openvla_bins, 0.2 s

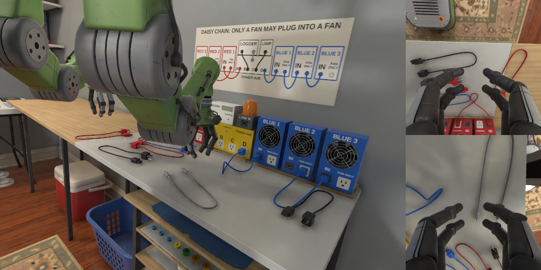R -15 54 770, -9 96 25, -79 9 -60, 37, tips 18 -26 146, 18 26 147, -18 26 147, -18 -26 147. L -410 -95 948, -4 95 32, -75 -24 61, 34, tips 18 25 147, 18 -25 147, -18 -25 147, -18 25 147. Base. Camera 344, 9 -96 -26

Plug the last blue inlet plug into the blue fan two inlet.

129 128 127 128 128 128 74 128 128 128 128 128 128 128 128 128 128 128 128 129 128 126 128 128 128 68 128 128 128 128 128 128 128 128 128 128 128 128 131 132 128
